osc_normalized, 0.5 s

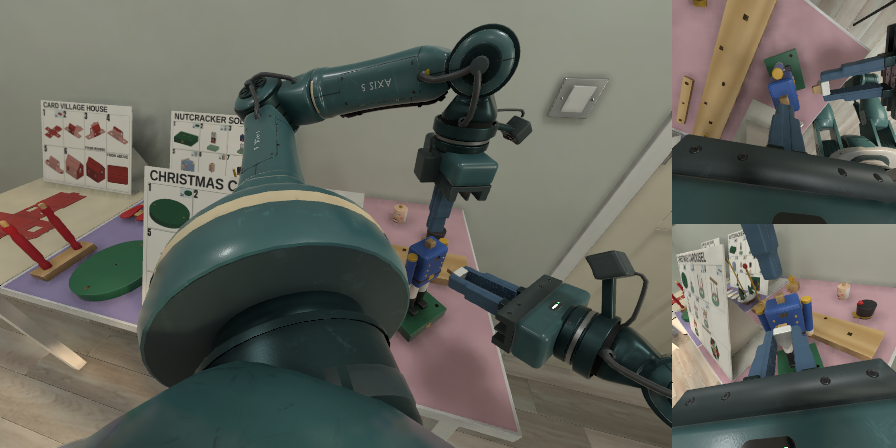R 303 269 175, -27 92 -27, 96 28 -2, 21. L 285 339 233, 1 0 -100, -23 -97 0, 0. Base. Head 74 37. Camera 53 84 466, 22 77 -61, 96 -27 0

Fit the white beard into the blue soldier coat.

[-0.012, 0.048, 0.001, 0.007, -0.012, 0.001, 1.00, -0.001, -0.002, -0.051, 0.000, 0.000, 0.000, 0.99, 0.000, 0.000, 0.000, 0.000, 0.000]
